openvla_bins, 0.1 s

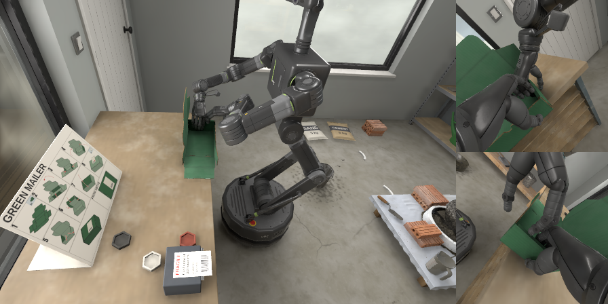R -155 -145 1353, -15 82 54, 16 56 -81, 15, tips 14 32 124, 20 61 125, 4 62 125, -12 63 121, -27 65 109. L -71 -165 1314, -34 66 67, 92 39 8, 53, tips 15 -13 124, 21 -82 125, 4 -80 125, -12 -81 122, -27 -83 109. Base. Camera 1624, 9 -75 -66

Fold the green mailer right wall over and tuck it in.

128 128 128 128 128 128 39 128 128 128 128 128 128 128 128 128 128 128 128 128 128 128 128 126 130 128 128 128 100 128 128 128 128 128 128 128 128 128 128 128 128 128 128 128 128 128 128
